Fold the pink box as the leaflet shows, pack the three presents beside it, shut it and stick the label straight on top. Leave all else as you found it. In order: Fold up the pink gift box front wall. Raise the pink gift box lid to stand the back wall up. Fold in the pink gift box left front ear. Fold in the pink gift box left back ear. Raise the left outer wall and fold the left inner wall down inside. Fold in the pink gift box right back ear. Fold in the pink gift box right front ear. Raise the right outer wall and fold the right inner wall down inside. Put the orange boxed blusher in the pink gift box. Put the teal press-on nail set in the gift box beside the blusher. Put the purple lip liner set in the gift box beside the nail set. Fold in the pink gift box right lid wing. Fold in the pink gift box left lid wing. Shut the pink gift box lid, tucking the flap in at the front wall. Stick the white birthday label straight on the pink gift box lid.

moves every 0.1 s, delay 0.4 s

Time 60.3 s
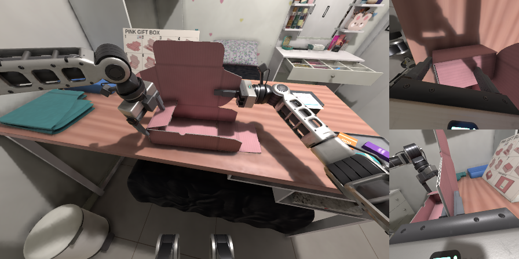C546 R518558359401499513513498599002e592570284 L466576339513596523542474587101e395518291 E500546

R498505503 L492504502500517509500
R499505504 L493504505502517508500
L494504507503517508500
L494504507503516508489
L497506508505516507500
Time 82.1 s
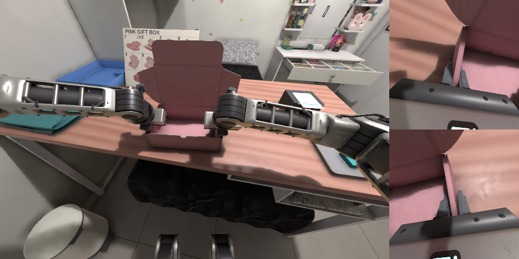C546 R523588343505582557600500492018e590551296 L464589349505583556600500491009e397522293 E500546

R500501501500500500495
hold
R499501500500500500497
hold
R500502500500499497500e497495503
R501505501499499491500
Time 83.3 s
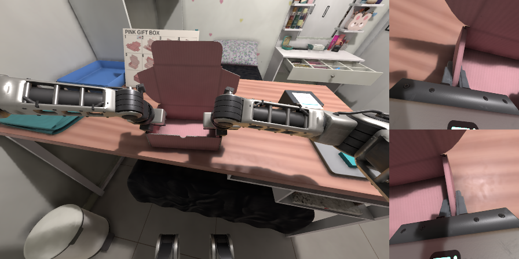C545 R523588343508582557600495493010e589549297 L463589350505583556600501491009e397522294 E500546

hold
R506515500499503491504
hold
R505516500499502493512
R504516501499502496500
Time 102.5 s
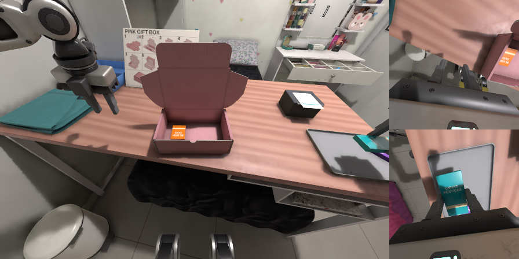C546 R628568309492600502514499599050e629527237 L435558331492599509600509499040e386510279 E500546

R450500512500518500500e497500523 Le500498499
R450500512500519501500
R450500511500519501500
R450501511500519501500
R450501511500519500500
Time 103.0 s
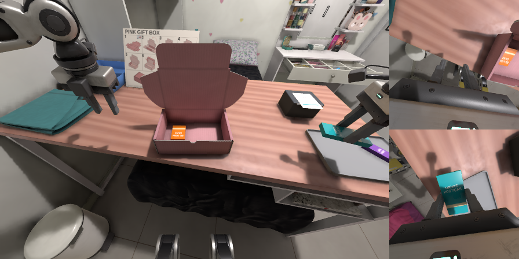C546 R604567314493600504543500590050e629528244 L435559331492599509600509499040e386510279 E500546

R450500511500519500500
R450500511500519501500
R450500511500519501500e478498539
R451500512500519500500
R451500512501519500500
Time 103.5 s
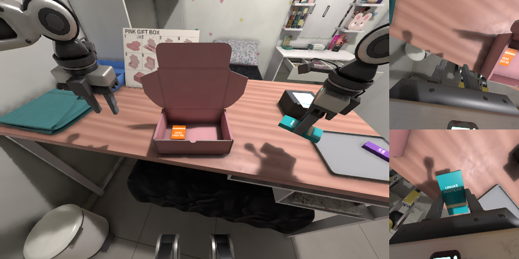C546 R576566321495600506572499569050e624529261 L435558331492599509600509499040e386509278 E500546

R450501511501519501500
R450500511500519501500
R450500511500518500500
R451500511500518500500e459496529
R451500511500518501500e458494524
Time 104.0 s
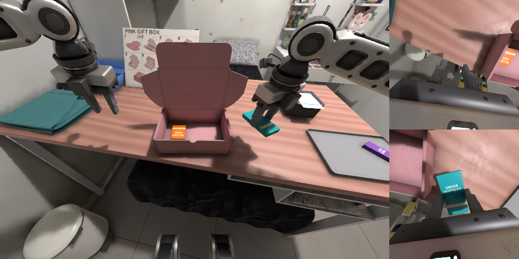C546 R548566327497600508592499540050e611529283 L435558331492599509600509499040e386509278 E500546

R450501511501516501500
R450502511501512500500
R454508510500506500500
R460513508
R476510505
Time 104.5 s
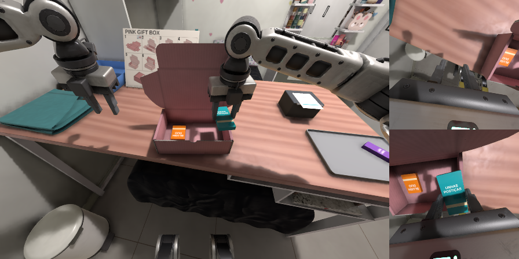C546 R518567335500600509600500503050e583527303 L435559331492599509600509499040e386509278 E500546

hold
hold
hold
R500518500
R500536500
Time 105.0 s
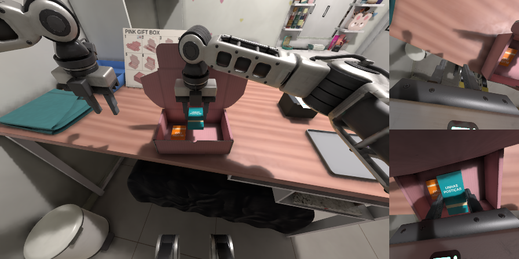C546 R501571338501600508600500498050e567528308 L435559331492599509600509499040e386509278 E500546

R501541500e504519498
R501536500e503516498
R500528500501501500500e500512499
R500519500
R500509500
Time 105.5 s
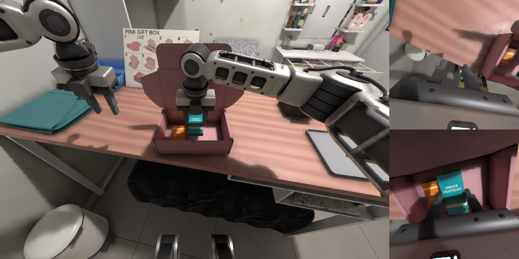C546 R501581338500600508600500498050e568533307 L435559331492599509600509499040e386509278 E500546

R500504500499500500506
hold
R500502500
hold
hold
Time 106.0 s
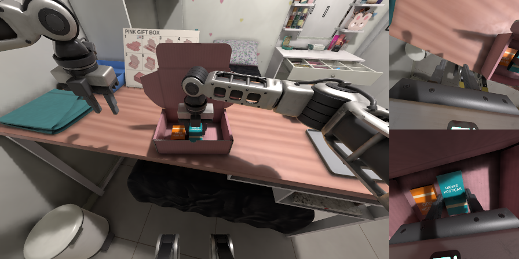C546 R501591339500600509600500497052e568538307 L435558331492599509600509499040e386509279 E500546

hold
R500477500
R501454500
R505446499
R513451498
R528463496e524480495 Le500500500
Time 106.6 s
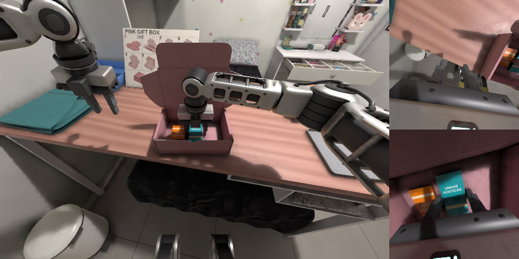C546 R501592338500600508600500497057e568538307 L435558331492599509600509499040e386509278 E500546

R541476493
R549489492500500500500
R552498492
R552503492500498500500
R552503491500495500500
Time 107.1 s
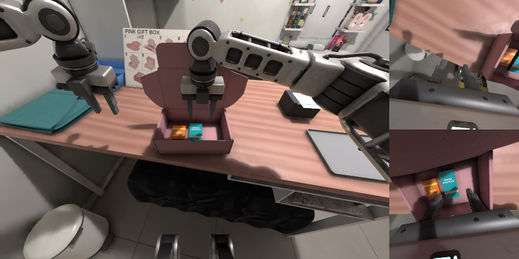C546 R508567337500600509600500497057e574526306 L435559331492599509600508499040e386509278 E500546

R552503491499494500500
R552502492499495499500e538500469
R552502492500495499500
R552502492500494500500
R553502491499494500500
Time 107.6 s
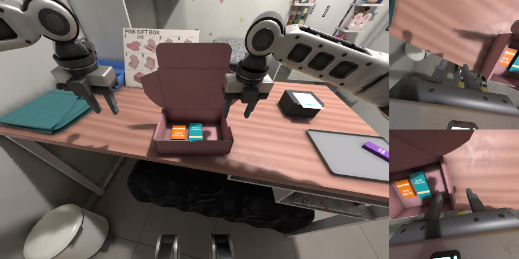C546 R539565332499600509600501502057e603528291 L435559331492599509600508499040e386509278 E500546

R553502492499495499500
R552502492500495499500
R552502492500494500497
R552502491500494500500
R552502492500495500500
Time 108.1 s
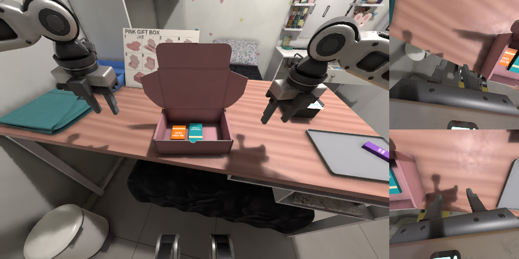C546 R565566327498600509599500512057e617529275 L435559331492599509600508499040e386509278 E500546

R552502492500495499500
R552502492500494499500
R552502492500494500500
R552502491500495500500
R553502491500495499500
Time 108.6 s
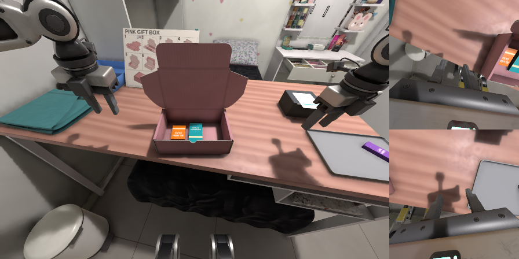C546 R594568322497600509598501522054e627529254 L435559331492599509600508499040e386509278 E500546

R553502492500494499500
R552502492500494500500
R552502492500494500500
R552503492500494499500
R550507492500495499500
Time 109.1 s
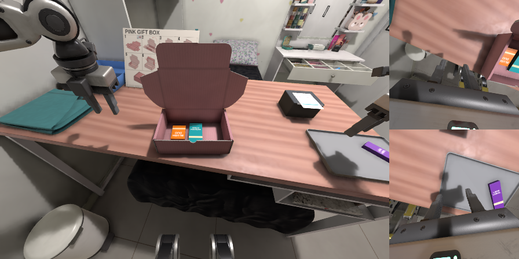C546 R623569317497600508595500532054e629528242 L435559331492599509600508499040e386509278 E500546

R542519494500495499500
R531529496500494499500
R517521498
R505507499
hold
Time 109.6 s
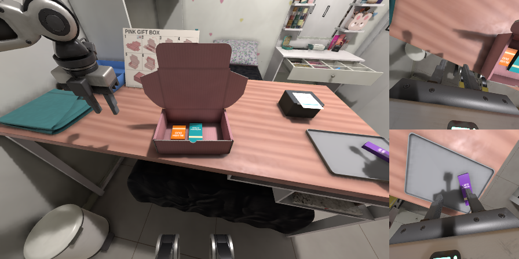C546 R652571312496600508591501542054e629528241 L435559331492599509600508499040e386509278 E500546

hold
hold
hold
R500517500
R501533499500499500500
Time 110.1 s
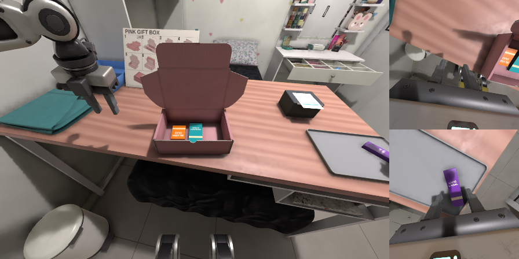C546 R661579311496600508588500547054e629529243 L435559331492599509600508499040e386509278 E500546

R502532498
R501521499
R500510500
hold
hold
R500500500500500500497
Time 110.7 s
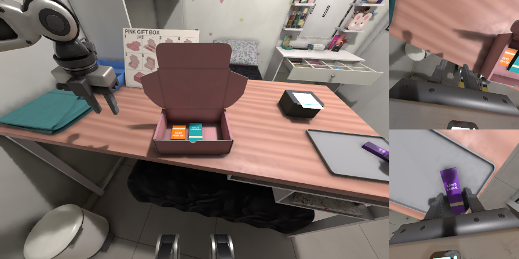C546 R661589310496600508588500547054e629530243 L435559331492599509600509499040e386509278 E500546

R500500500500500500496
hold
R500500500500500500497
hold
R500499500500500500497
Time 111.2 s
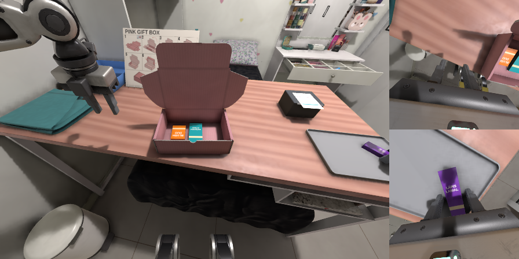C546 R661592310496600508588500547050e629530243 L435559331492599509600509499040e386509278 E500546

hold
R500500500500500500497
hold
R500500500500500500497
hold
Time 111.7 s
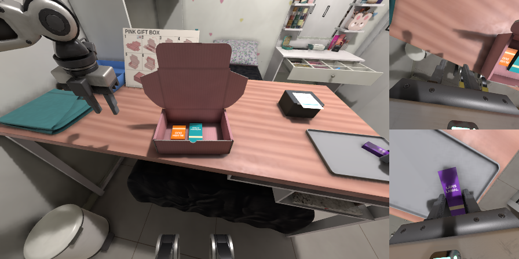C546 R661592310496600508588500547044e629530243 L435559331492599509600509499040e386509278 E500546

R500500500500500500497
hold
R500500500500500500497
hold
hold
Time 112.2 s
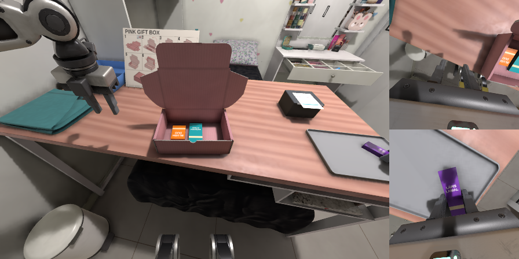C546 R661592310496600508588500547035e629530243 L435559331492599509600509499040e386509278 E500546

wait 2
R500477500
R497454500
R488447501
R478454504
R466468507500503500500
R454481508500505500500
R448492509500506501500
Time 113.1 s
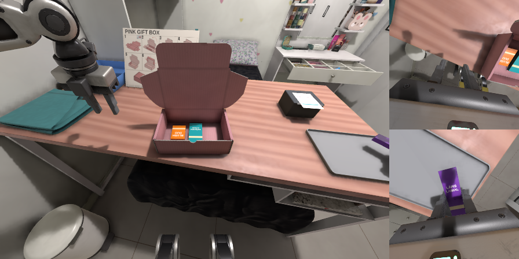C546 R659576310496600508588500547035e629528242 L435559331492599509600509499040e386509278 E500546

R447498510500506501500
R446501510500506501500
R446501510500506501500
R446501510500507500500
R446501509499507500500
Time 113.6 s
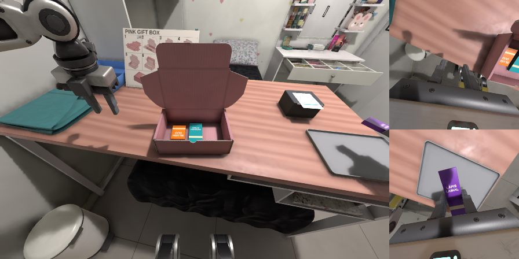C546 R638566315497600508591499541035e629527240 L435559331492599509600509499040e386509278 E500546

R447501509500506501500e496503523
R447500510500506501500e494503527
R447500510500507501500e491502532
R447500510500507501500
R447500510500506500500
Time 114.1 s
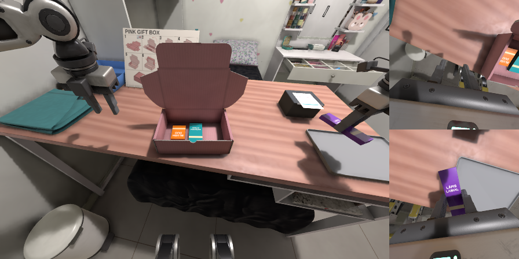C546 R605567321498600508596499528035e628530250 L435559331492599509600509499040e386509278 E500546

R446500510500506500500
R446500510500507501500
R447500509500507501500
R447501509500506500500
R447501510500506500500e469498536
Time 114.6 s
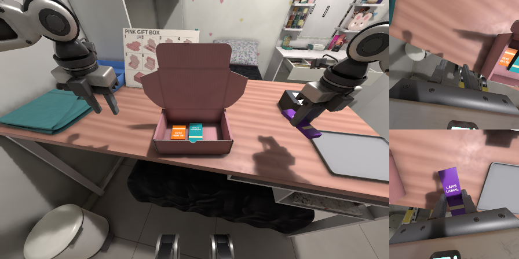C546 R578566326499600508598499518035e623531265 L435559331492599509600509499040e386509278 E500546

R447500510501507500500e466492534
R447500509501507501500e464488531
R447501509500505501500
R448502510500504500500
R450508509
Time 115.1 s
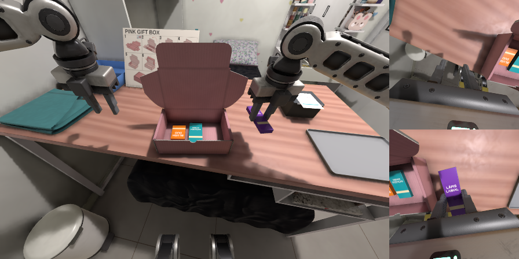C546 R549567332500600508600499505035e608532286 L435558331492599509600509499040e386509278 E500546

R456513508
R474510504
hold
hold
R501500500
